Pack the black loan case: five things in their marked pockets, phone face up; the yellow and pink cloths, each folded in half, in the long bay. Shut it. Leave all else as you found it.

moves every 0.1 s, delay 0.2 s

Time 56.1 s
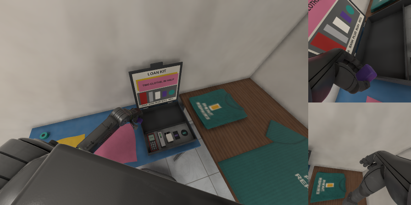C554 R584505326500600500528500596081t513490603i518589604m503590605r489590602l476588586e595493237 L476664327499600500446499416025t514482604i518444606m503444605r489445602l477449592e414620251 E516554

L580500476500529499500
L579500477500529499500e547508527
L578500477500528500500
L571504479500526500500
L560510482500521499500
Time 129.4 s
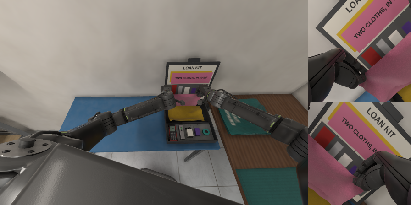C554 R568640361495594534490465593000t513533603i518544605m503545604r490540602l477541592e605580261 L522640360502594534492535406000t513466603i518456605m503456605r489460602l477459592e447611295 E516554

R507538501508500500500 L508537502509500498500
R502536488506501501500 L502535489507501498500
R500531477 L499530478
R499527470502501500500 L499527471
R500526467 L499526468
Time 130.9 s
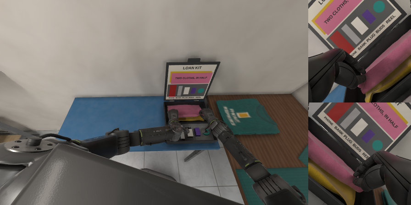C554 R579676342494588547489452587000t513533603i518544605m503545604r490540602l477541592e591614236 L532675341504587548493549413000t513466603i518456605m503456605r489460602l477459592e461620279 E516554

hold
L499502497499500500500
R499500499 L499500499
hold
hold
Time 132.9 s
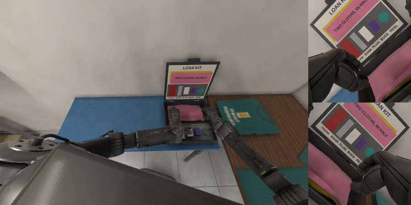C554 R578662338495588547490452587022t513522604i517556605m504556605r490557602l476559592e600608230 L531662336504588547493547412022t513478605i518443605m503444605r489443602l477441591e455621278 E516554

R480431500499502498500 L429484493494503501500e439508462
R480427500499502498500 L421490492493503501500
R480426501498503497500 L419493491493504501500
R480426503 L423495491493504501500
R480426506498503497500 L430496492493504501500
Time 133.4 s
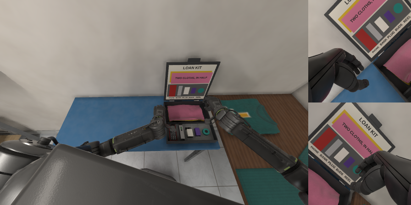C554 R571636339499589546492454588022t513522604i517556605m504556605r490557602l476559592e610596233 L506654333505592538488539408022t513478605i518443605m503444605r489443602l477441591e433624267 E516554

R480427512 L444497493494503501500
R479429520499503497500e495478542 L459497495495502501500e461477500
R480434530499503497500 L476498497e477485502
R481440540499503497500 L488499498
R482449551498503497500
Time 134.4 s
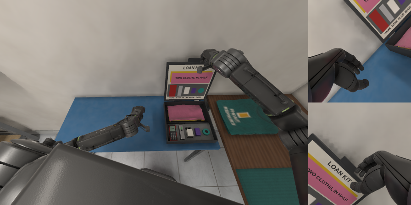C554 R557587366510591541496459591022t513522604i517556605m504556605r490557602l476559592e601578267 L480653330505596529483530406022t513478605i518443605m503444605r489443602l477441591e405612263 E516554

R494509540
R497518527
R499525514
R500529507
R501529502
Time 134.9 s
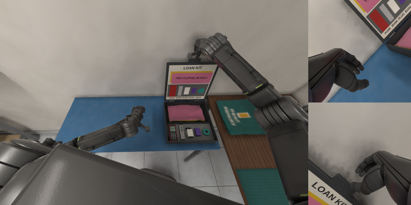C554 R554588385514591540497460592022t513522604i517556605m504556605r490557602l476559592e586571281 L480653330505596529484530406022t513478605i518443605m503444605r489443602l477441591e405612263 E516554

R501525500
R500517499
hold
hold
hold
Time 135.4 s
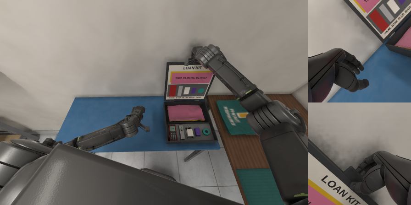C554 R554598387514590541497459591022t513522604i517556605m504556605r490557602l476559592e583576281 L480653330505596529483530406022t513478605i518443605m503444605r489443602l477441591e405612263 E516554

hold
R502499487501501500500
R503498474503501500500
R504498455505501500500
R504498440507500500500e539520463
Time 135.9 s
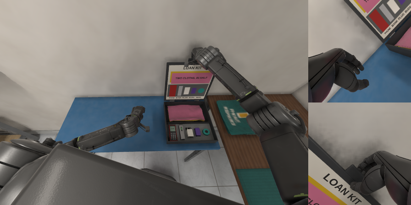C554 R554599385514590541498459591022t513522604i517556605m504556605r490557602l476559592e584577280 L480653330505596529483529406022t513478605i518443605m503444605r489443602l477441591e405612263 E516554

R503502428508500500500e542522454
R502506421508500501500r500498499e540522449
R502514419508500501500e536523444
R501520419508500501500e531523441
R501527422508500500500e526523438
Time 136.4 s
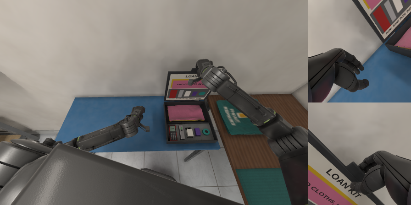C554 R555599360514585551498449586022t513522604i517556605m504556605r489558602l476559592e599586265 L480653330505596529483530406022t513478605i518443605m503444605r489443602l477441591e405612263 E516554

R501533424508500500500r500500501e520521437
R501539427509500500500e515519435
R501545431509500501500r500501500e511516435
R500551435509500501500e505514438
R500556440509500500500e501513443
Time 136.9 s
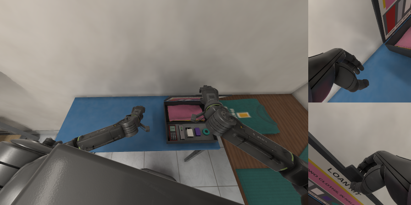C554 R556612329514578561499439579022t513522604i517556605m504556605r489557603l476559592e609595240 L480653330505596529483530406022t513478605i518443605m503444605r489443602l477441591e405612263 E516554

R499561445508499500500e496512450
R500564450508499500500e492513458
R499565457508499500500e488515468
R499565463508500500500e484517478
R499561470507500500500t499502500
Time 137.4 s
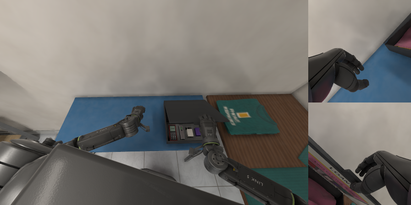C554 R556635307514570570499429571023t513521605i517556605m504556605r489557602l476559592e610600217 L480653330505596529483530406022t513478605i518443605m503444605r489443602l477441591e405612264 E516554

R499555477507500500500
R499549483506499500500
R499543487505500500500
R499535491503500500500
R499527493502500500500
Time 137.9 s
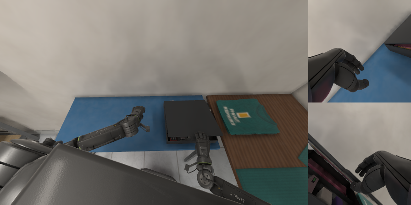C554 R556659297513562578499422562022t512522605i517556605m504556605r489557602l476559592e602608211 L480653330505596529483530406022t513478605i518443605m503444605r489443602l477441591e405612264 E516554

R499522495502500500500t500501499
R500518496
R500514498501500500500t501501499
R500511499501500500500
R500508499
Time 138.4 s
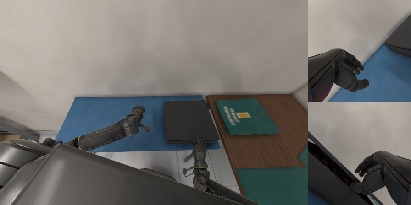C554 R556670295513559580499420559022t512522604i517556605m504556605r489557602l476559592e596613212 L480653330505596529483530406022t513478605i518443605m503444605r489443602l477441591e405612264 E516554

R500507499
R500507499t500502500
R500506499501500500500
R499504499
Rt500501501
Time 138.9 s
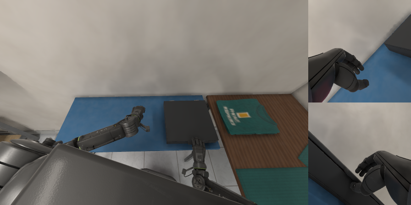C554 R556674295513558580499419559022t513522604i517556605m504556605r489557602l476559592e594615213 L480653330505596529483530406022t513478605i518443605m503444605r489443602l477441591e405612264 E516554

Rt500499501
R500500499
Rt500499500
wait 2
R500500490t500495500i500505500m500505500r500504500l500505500 Lt500505500i500495500m500495500r500495500l500495500
R500500481t500490500i500510500m500510500r500510500l501510500e501499485 Lt500511500i500490500m500489500r500490500l500490500
R500496472499500500500t500485500i500515500m500515500r500512501l500515500e505495478 Lt500516500i500485500m500485500r500486500l500485500
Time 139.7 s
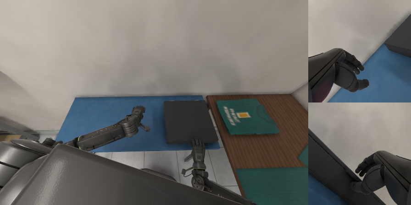C554 R556675295513558581499419558022t513522605i517556605m504556605r489557602l476559592e593616213 L480653330505596529483530406022t513478605i518443605m503444605r489443602l477441591e405612264 E516554

R501490468497501500500t500482500i500517500m500516500r500514501l500516498 Lt500518500i500483500m500484500r500484500l500484498
R501476470493502501500t500481500i500516500m500518500r500517500l500515496 Lt500519500i500483500m500482500r500485500l500485496
R501461473488502501500t500481498i500514500m500519500r500517499l500512495 Lt500518499i500485500m500481500r500481500l499486494
R500448477485503502500i500510500r500512499l500509496 Lt500512498i500490499
R499442478483503502500i500507499r500507500l500506497 Li500493499
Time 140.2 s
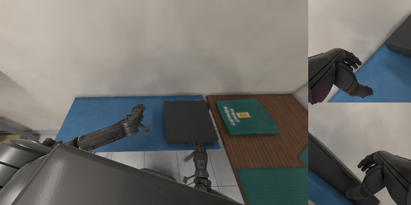C554 R557672285514560578500421561062t512502605i518576606m504576606r489575603l476578591e596612205 L480653330505596529483530406062t513498605i518423606m503424606r489424602l477422590e405612264 E516554

R499441480484502502500i500504499r500505500
R499445481485502502500
R499455485488502502500
R499467489491502501500
R500481493e509488501
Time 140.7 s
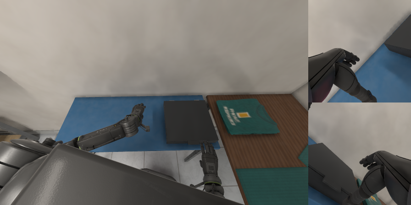C554 R557650276515577562504437578081t512490603i518588604m503590605r489589602l477588586e609598197 L480653330505596529483530406080t513510603i518411604m503410605r489410602l476412585e405612264 E516554

R500491496498500500500
hold
hold
hold
hold
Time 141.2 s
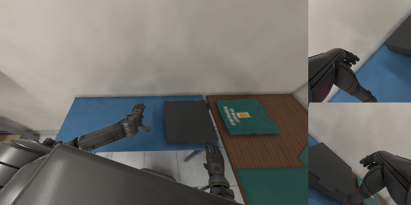C554 R557642273514582555506444582081t512489603i518589604m503590605r489590602l477588586e612592196 L480653330505596529483530406080t512510603i518411604m503410605r489410602l476412585e405612264 E516554

hold
R499499500
L499500500
hold
hold
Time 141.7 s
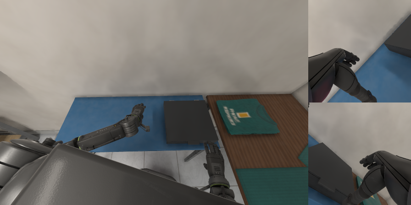C554 R557642273514582555506444582081t512489603i518589604m503590605r489590602l477588586e612592196 L480653330505596529483530406080t512510603i518411604m503410605r489410602l476412585e405612264 E516554

R499500499 L499500499
hold
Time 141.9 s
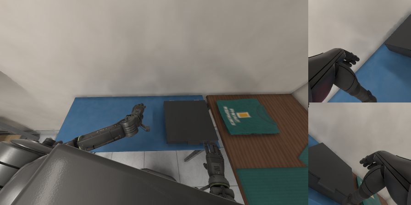C554 R557642273514582555506444582081t512489603i518589604m503590605r489590602l477588586e612592196 L480653331505596529483530406080t513510603i518411604m503410605r489410602l476412585e405612264 E516554

hold
hold
hold
hold
hold
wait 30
done
